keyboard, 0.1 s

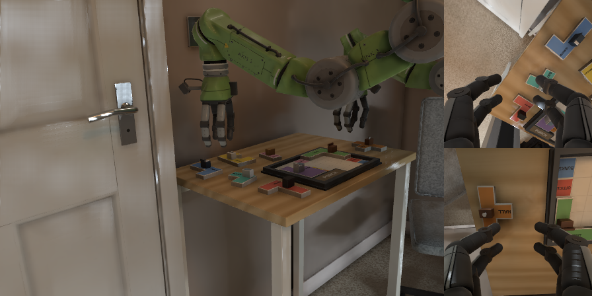R 400 278 1231, -1 100 0, -76 -1 -65, 52, tips 18 -34 146, 18 33 147, -18 34 147, -18 -34 146. L -17 225 923, 0 100 0, 24 0 97, 51, tips 18 34 147, 18 -33 146, -18 -33 146, -18 33 146. Base. Camera 1162, -1 26 97, 100 5 0

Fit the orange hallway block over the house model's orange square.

R> d14 f4 w8 L> x1
